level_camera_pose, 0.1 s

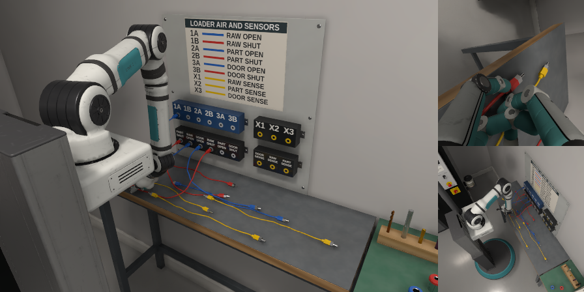R -371 746 1112, -59 68 43, 37 -25 89, 21, tips 0 -14 145, -14 4 120, 15 22 108, -8 11 146, 20 7 92. Base. Camera 1646, -2 46 89, 100 4 0
R407686528441568543537475589021t500500500i500500500m500500500r500500500l500500500 B500500500

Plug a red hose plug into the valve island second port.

R407687528441568543536475590021t500501499i499501498r500500501l500500502
